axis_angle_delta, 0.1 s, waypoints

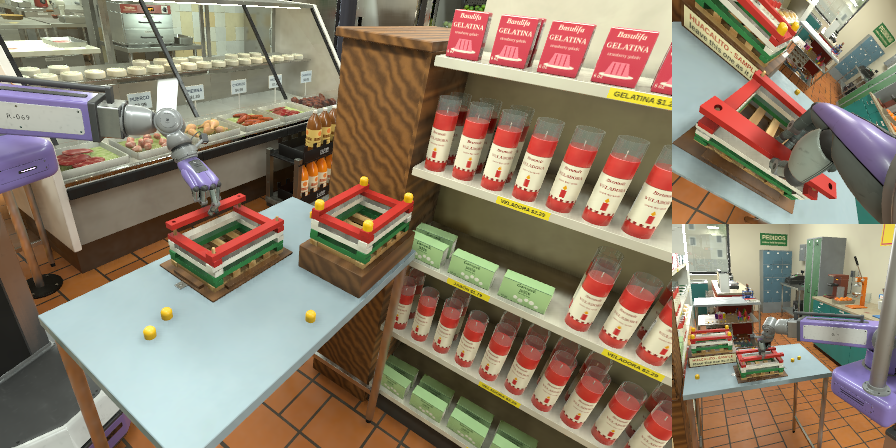R 585 271 132, 0 -1 -100, 97 -24 0, 19, tips 15 29 123, 24 63 123, 6 63 123, -8 29 65, -17 31 57. Base. Camera 1211 -476 656, -29 81 -50, 92 39 9

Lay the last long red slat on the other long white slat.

position: 0.0 0.0 -1.5; rotation: 0.09 0.00 -1.00 0.5; gripper: 0.5; thumb: 0.3 1.9 -0.6; index: -0.1 -0.9 -0.2; middle: -0.1 -0.7 -0.3; ring: 0.0 -0.1 -0.1; little: 0.1 -0.1 0.1
base: 0.0 0.0 0.0
